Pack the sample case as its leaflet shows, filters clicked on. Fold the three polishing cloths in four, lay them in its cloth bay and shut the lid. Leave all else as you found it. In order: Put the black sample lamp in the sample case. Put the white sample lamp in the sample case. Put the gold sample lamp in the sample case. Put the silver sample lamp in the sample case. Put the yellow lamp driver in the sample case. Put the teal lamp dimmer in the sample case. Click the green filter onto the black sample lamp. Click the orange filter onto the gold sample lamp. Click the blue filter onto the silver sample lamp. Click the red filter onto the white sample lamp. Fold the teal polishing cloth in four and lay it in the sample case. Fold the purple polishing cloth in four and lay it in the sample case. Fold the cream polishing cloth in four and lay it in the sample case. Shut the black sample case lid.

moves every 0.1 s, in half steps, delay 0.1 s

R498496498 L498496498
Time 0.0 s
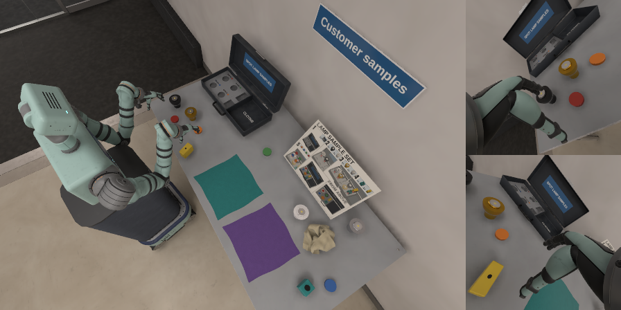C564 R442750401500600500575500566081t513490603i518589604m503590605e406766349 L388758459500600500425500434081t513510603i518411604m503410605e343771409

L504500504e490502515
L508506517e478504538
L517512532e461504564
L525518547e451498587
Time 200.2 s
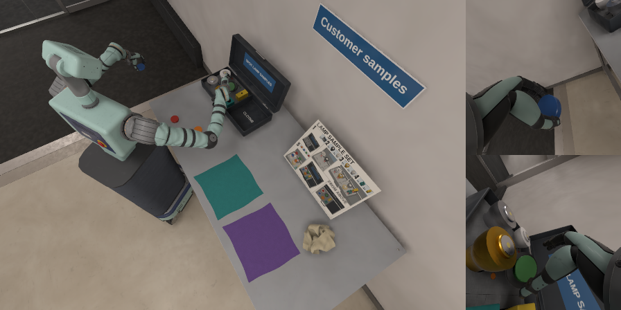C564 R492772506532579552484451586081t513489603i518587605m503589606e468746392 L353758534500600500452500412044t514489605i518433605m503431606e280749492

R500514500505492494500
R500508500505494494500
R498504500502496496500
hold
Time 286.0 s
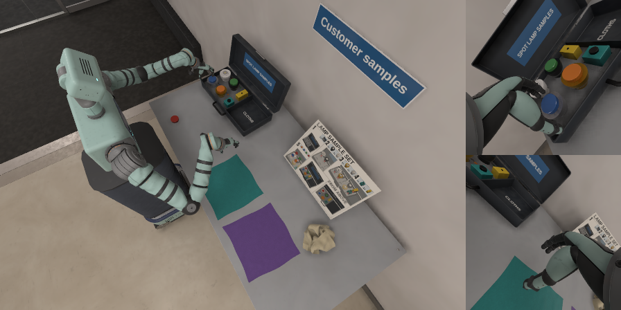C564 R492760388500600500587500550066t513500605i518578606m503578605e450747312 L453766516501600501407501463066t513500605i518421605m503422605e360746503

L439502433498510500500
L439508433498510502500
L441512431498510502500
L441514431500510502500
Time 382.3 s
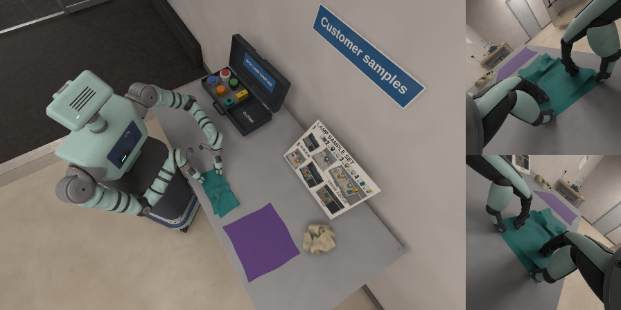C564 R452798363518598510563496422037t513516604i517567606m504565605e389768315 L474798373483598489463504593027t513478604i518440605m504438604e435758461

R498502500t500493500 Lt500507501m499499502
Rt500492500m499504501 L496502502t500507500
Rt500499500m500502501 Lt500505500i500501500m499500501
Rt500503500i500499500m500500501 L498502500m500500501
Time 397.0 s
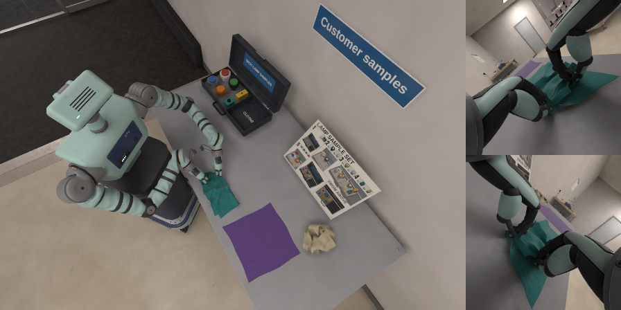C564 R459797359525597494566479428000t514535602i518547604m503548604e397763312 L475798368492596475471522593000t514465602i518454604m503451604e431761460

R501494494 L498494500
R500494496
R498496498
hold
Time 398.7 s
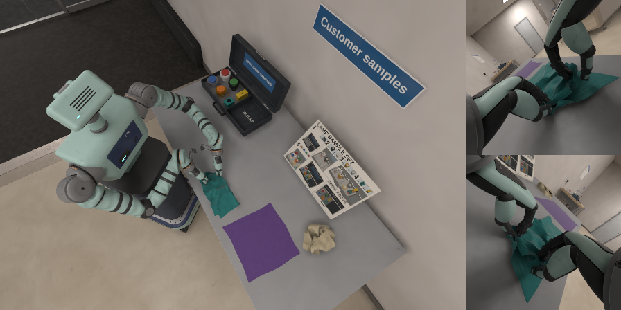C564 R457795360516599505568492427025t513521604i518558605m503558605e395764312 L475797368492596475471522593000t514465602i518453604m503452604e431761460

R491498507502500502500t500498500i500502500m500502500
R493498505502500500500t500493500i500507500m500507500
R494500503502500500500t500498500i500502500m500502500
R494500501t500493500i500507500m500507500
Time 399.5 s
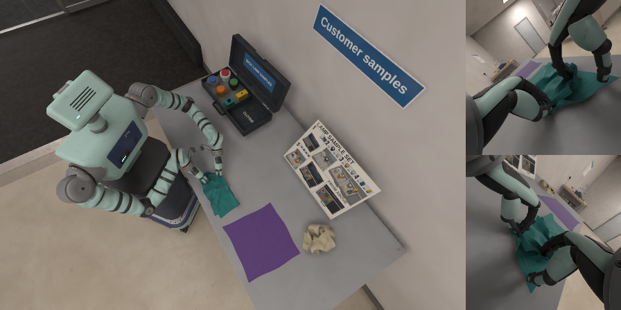C564 R456796362515599507568494427049t512509604i518570605m503570605e395764313 L475797368492596475471522593000t514465602i518453604m503452604e431761460

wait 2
R498498498t500501500i500499500
R500500498t500503500i500497500m500497500
R500502498498500500500t501505500m500498500
R498502498t500502500
R498502498t500505500i500497500m500498500
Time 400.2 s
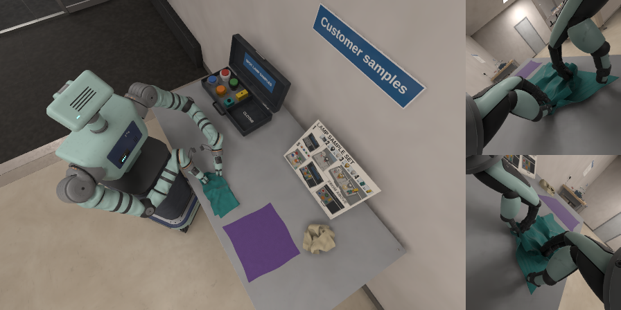C564 R456796362515599506568494427045t513511604i518568605m503568605e395764313 L475797368492596475471522593000t514465602i518453604m503452604e432761460

R498502498t500499500i500499500m500499500
R498502500t500499500
hold
hold
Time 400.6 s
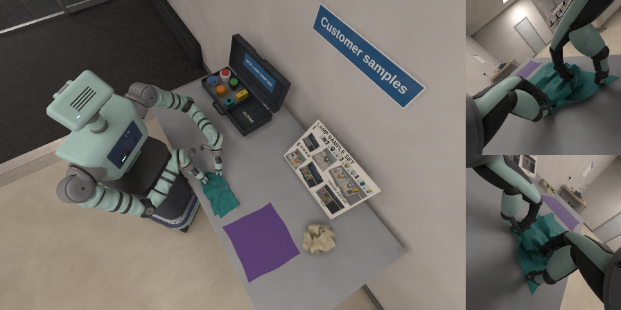C564 R456797362515599506568494427043t512512604i518567605m503567605e395764313 L475797368492596475471522593000t514465602i518453604m503452604e432761460

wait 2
R498500498
hold
R498500500
R498502500
hold
Rt501500500
R498502498498500498500t501506500i500496500m500498500
R500502496t501513498i500492499m500495499
Rt501518497i500489498m500494498
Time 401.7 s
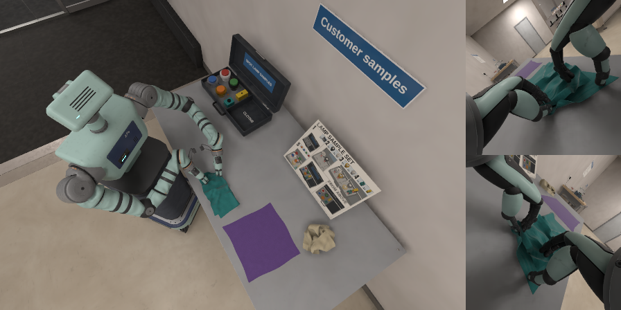C564 R456797362515599506568494427039t513513604i518563605m503565605e395764312 L475797368492596475471522593000t514465602i518453604m503452604e432761460

R503502494t501518497i500491499m500494499
R503500494498500498500t501513497i500493499m500495499
R500498496t501508499i500495500m500495500
R498498498498500498500t500502500m500496500 L496496500
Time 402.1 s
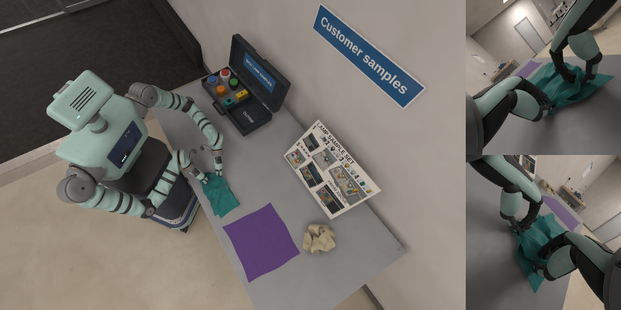C564 R457798361516599505568493427012t514531601i518553604m503559604e396763312 L476797368492596475471522593000t514465602i518453604m503452604e432761460

R498500498t500499501i500499500
R500500498498500500500t499495502i500502501m500499501
R500502498498500500500t499492502i500504501m500500501
R500502496498500498500t499491502i500505501m500501501
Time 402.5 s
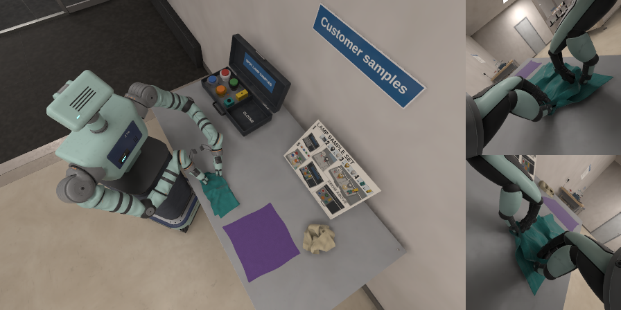C564 R458798360517599503568491427012t514530602i518554604m503556604e396763312 L475797368492596475471522593000t514465602i518453604m503452604e431761460

Rt499493503i500502501m500501502
R500502498t499492503
R500502498498500498500t499495502i500499500m500499501
R498504498t499499500i500498499
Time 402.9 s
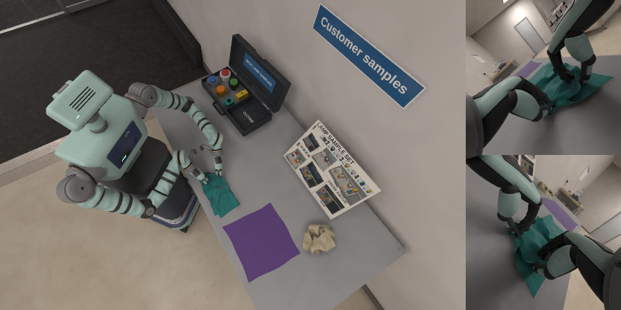C564 R458798360518598502567489427016t513527604i518556605m503556605e396763312 L475797368492596475471522593000t514465602i518453604m503452604e431761460

Rt500507498i500494498m500497499
R496504500t501512496i500491497m500495498
R496502502496500498500t501513496i500492498
R496500502494500495500
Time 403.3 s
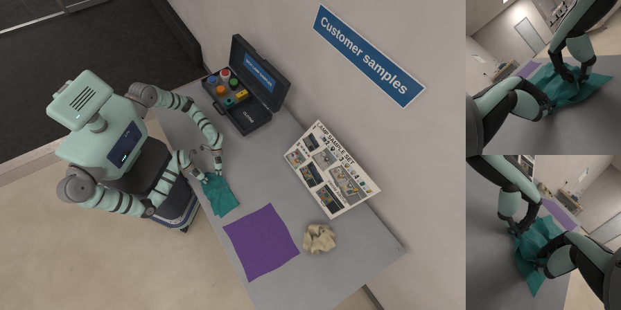C564 R458798360519598501567487427002t514536601i518548603m503552604e396763312 L475797368492596475471522593000t514465602i518453604m503452604e432761460

R496500502495500493500i499497500
R494502501493500493500i499496499m500498500
R494502501493500493500t500505499i499495499m500497500
R496502502496500496500
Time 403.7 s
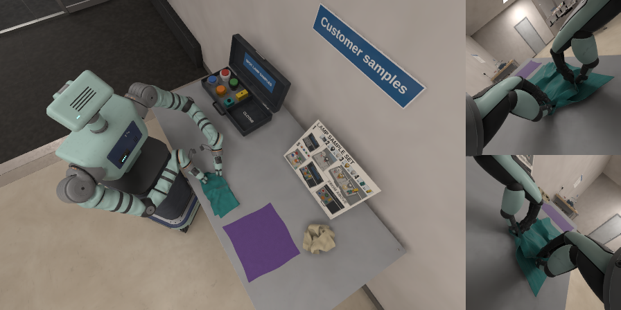C564 R458798360524597496567480428000t514537601i517548604m503552604e395764313 L475797368492596475471522593000t514465602i518453604m503452604e431761460

Rt501506498m500496499
Ri500493498m500495499
R498504500t501507497
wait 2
L498498500500500502500
R496502500 L500498500502500504500
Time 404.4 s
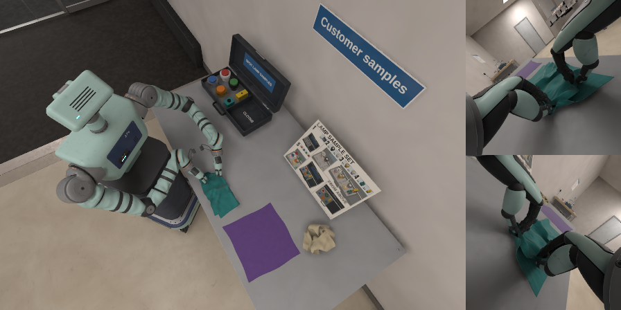C564 R458798360525597495566479428000t514537602i517548604m503551604e395764314 L475797368492596475471522593000t514465602i518453604m503452604e432761460

R496500500 L500496498501502508500
L500496498501502512500
R498498500 L500496500503502514500
R498496500 L500496500503502514500
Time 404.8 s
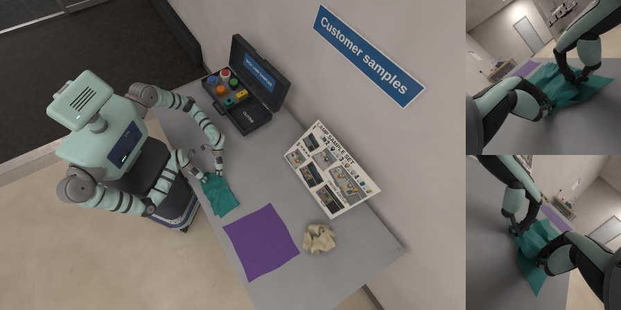C564 R458798360525597495567479428000t514537602i517548604m503551604e395764314 L476797368485596476470519594000t514465602i518453604m503452604e435759459

R496494500m501496499 L500496498503502514500
R496494500i500493497 L498496498501502514500
R498494500 L498496500501502514500
R498492500 L500496500503502514500
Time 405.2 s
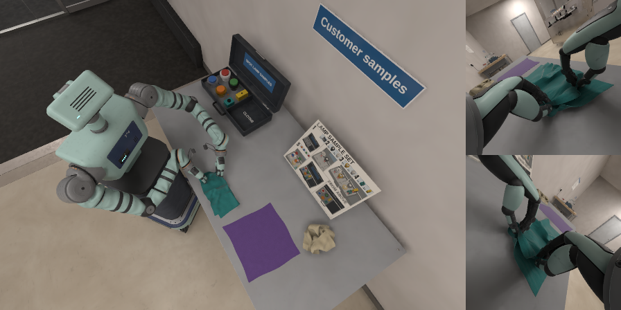C564 R457798360525597495567480428000t514537602i517548604m504549604e395764314 L475797368474594477470515594000t514465602i518453604m503452604e438758458

L500496498503502512500
R498494498 L500496498501502510500
L498496498501500508500t500490496
L498496500
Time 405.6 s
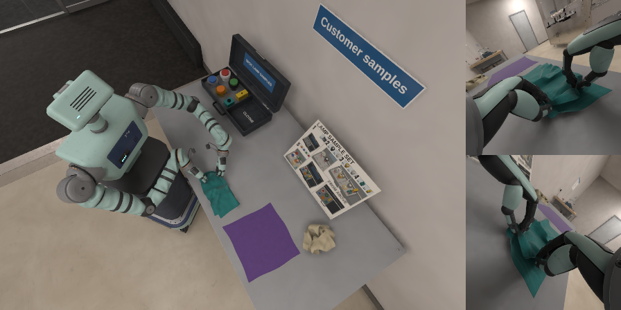C564 R458797360525597495567480428000t514537602i518548604m504549604e395764314 L476797368465591478470511595000t514465602i518453604m503452604e441756456

L498496500500500502500i499508497m500502499
hold
hold
R498496498
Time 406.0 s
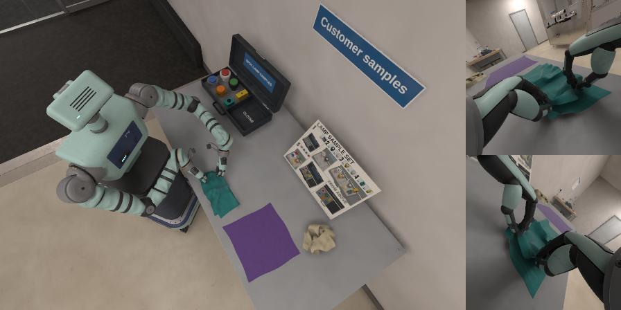C564 R458797360525597495567480428000t514537602i518548604m504549604e395764314 L476797368463590478470510595000t514464602i518453604m503452604e441756456

R500494496502500504500
R501492494503502506500t500504499i500495499m500498500
R501492494503502508500t499495501i500501500m500502500
R498492496505502511500t499486503i500508501m500507501e506494501
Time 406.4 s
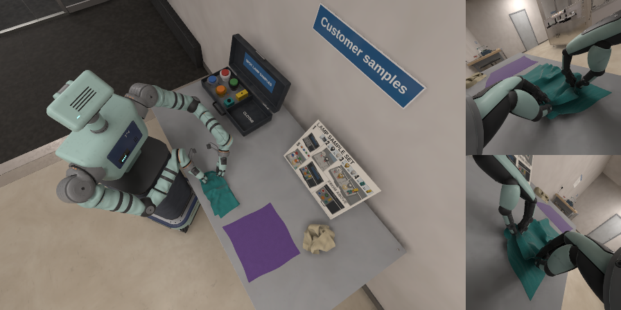C564 R458796359520598497567484427000t514536602i518548604m504549604e395764314 L476797368463590478470510595000t514464602i518453604m503453604e441756456

R498494496505502511500t499489503i500505501m500504501e510492499
R498494496503504510500t499487502i500509501m500507501
R498496498501504510500t500496500i500503500m500502500e509496507
R496496502501504510500t500493500i500507500m500507500
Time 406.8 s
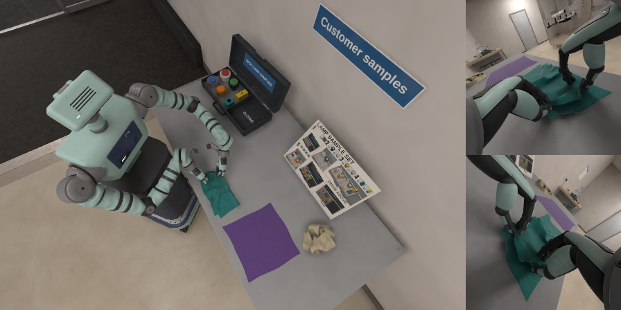C564 R458795359512599499566491425021t513523605i518556605m504556605e396763315 L476797368463590478470510595000t514464602i518453604m503453604e441756456

R494498503501504510500t500499500i500501500m500501500e507494509 L498498500
R492498503501504510500t500494500i500505500m500505500
R491496505501504510500t500498500i500501500m500501500e505496511
R491496505501504508500t500493500i500507500m500507500e507496509
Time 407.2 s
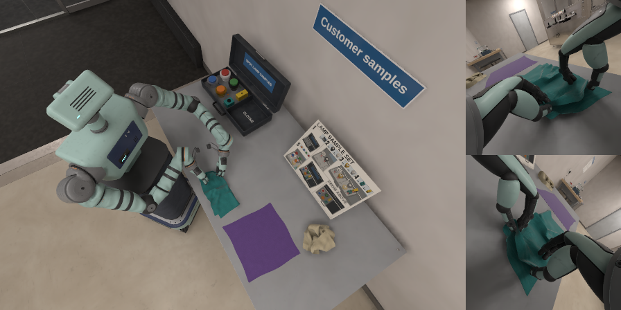C564 R456796360504600500564497423029t513518605i518560605m504560605e397762317 L476797368463590478470510595000t514464602i518453604m503453604e441756456

R494496503501502506500t500498500i500501500m500501500e507494507
R496496504t500494500i500506500m500506500e506494503
R496498502500502502500t500494500i500505500m500505500e508494501
R496498500
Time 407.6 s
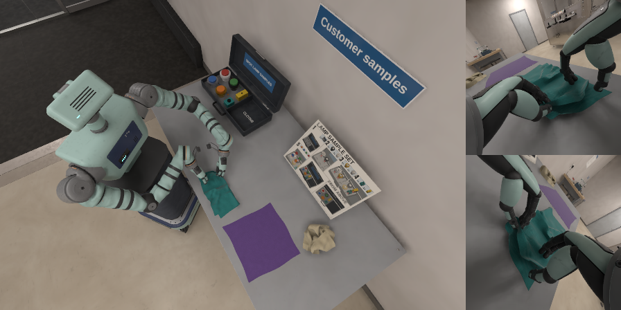C564 R456796361500600500563500422040t512513605i518566605m504566605e398761318 L476797368463590478470510595000t514464602i518453604m503453604e441756456

Ri500503500
hold
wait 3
R500498498e511490491
R500500496e518486486
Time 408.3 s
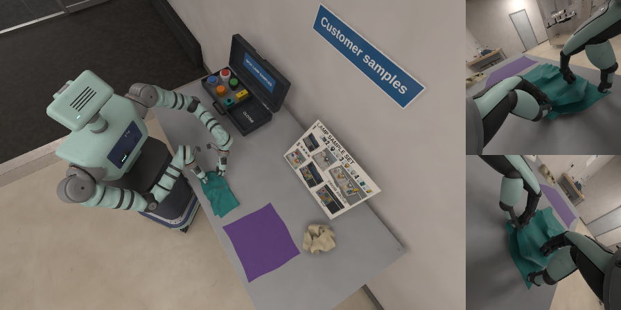C564 R456796361500600500563500422046t512510605i518568605m504568605e399761318 L476797368463590478470510595000t514464602i518453604m503453604e441756456

R503500494e516486486
R500502496e513488487
R500502498e513488489
R498502500e513490491
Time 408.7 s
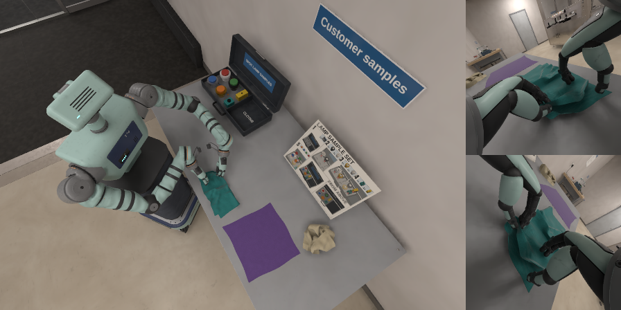C564 R456797360500600500563500422046t512510605i518568605m504568605e402758315 L476797368463590478470510595000t514464602i518453604m503453604e441756456

R498502500e511490491
Re511488491
R498500498
hold
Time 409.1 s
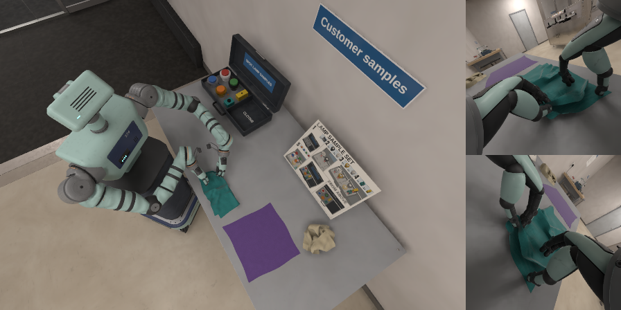C564 R456797360500600500563500422046t512510605i518568605m504568605e404756314 L476797368463590478470510595000t514464602i518453604m503453604e441756456

hold
Rm500501500
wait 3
R496500500m499501500
R496502500
Rm499502500
hold
R498502498
Rm500501501
Rt500501500i500498500m500499501
Rt501506500i500496500
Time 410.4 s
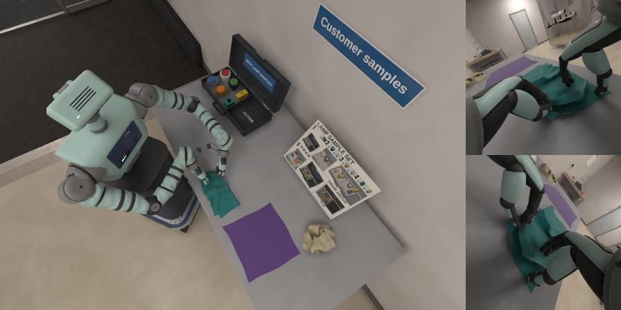C564 R456798360500600500563500422046t512510605i518568605m503568605e404756314 L476797368463590478470510595000t514464602i518453604m503453604e441756456

Rt501512499i500492500m500497500
Rt501518497i500489499m501495499
Rt501517497i500490498m501493499
R498502498i500492498m500493499
Rt500504499i500495499m500495500
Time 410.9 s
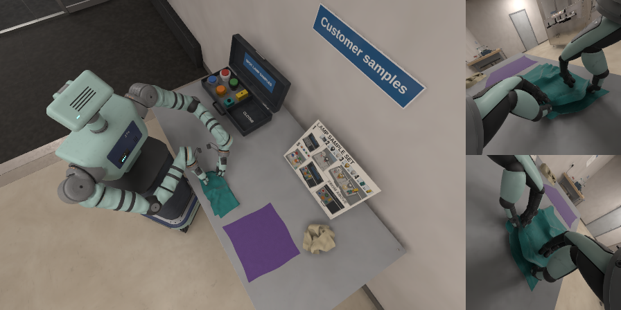C564 R457798360500600499563499422022t513527602i518559604m504563604e404756314 L476797368463590478470510595000t514464602i518453604m503453604e441756456

Rt500497501i500500501m500498501
R496502500t499491502i500505501m500501501
Rt499487502i500507501m500502501
R498502498502500500500i500508501m500502501
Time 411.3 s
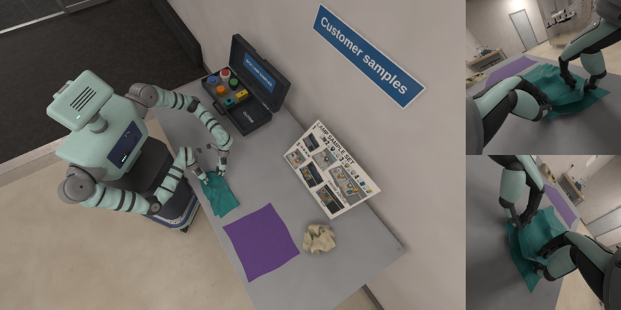C564 R457798360500600499563499422023t513524603i518557604m504562604e405756314 L476797368463590478470510595000t514464602i518453604m503453604e441756456

R498502498t500490501i500507501m500503501
Rt500491501i500507501
Rt500492501
Rt500495501i500504501m500502501
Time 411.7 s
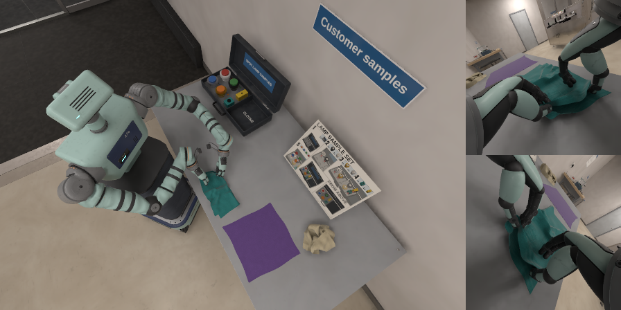C564 R457798360500600500563500422034t513516604i518563605m504563605e405756313 L476797368463590478470510595000t514464602i518453604m503453604e441756456

Rt500499501i500502501
Rt501508499i500496499m500498500
Rt501515497i500491498m500496499
R498502498t501518496i500489498m500495499
Rm500495499
R498500498t501510498i500494499m500495500
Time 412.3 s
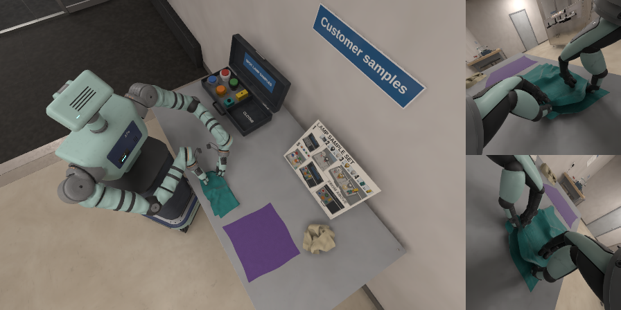C564 R457798360500600500563500422015t513529602i518554604m504560604e405756313 L476797368463590478470510595000t514464602i518453604m503453604e441756456

R496502498t500504499m500495500
Rt500499501i500499500m500497500
Rt499496502i500501501m500498501
Rt499495502i500502501
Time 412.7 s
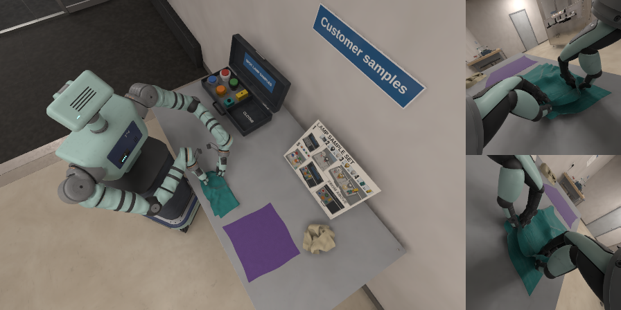C564 R457798359500600500563500422007t514534601i518551603m504555603e405756313 L476797368463590478470510595000t514464602i518453604m503453604e441756456

R498502500t500495501i500503501m500500501
Rt500494501i500503501m500500501
Rt500493502i500504502
R498504498t500496502i500503502
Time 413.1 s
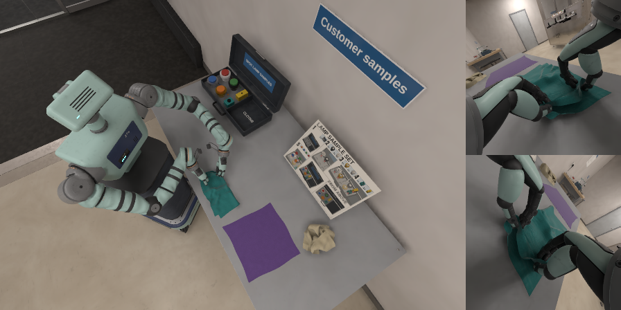C564 R457798359500600500563499422012t513529603i518551604m504555604e405756313 L475797368463590478470510595000t514464602i518453604m503453604e441756456

Rt500499501i500503501m500501501
R498502498t500506499i500499500m500499501
Rt501512496i500494498m500496499
Rt501513496i500493498
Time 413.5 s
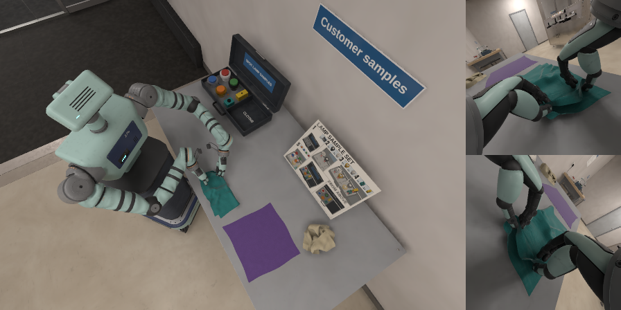C564 R457798359500600500563500422007t513532603i517550604m504554604e405756313 L476797368463590478470510595000t514464602i518453604m503453604e441756456

Rt501510496m500496499
R498502500i500496499
R498502498t501507498i500495499
Rm500498500
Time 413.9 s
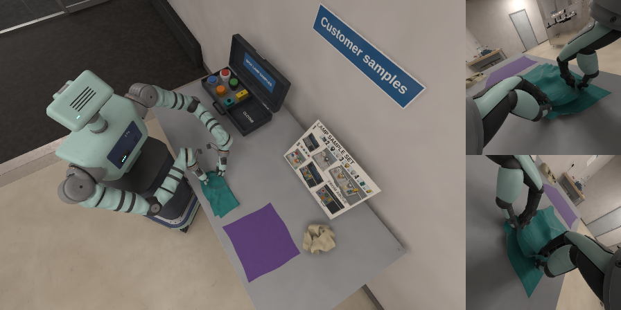C564 R457798359500600500563500422001t513536601i518547603m504551603e405756313 L475797368463590478470510595000t514464602i518453604m503453604e441756456

R500502498m500498500
Rt501508497i499494498m500497500
hold
R498502498
Rt501509497
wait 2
Rm500498500
Ri500493498 L498496500
R498498498 L498494500
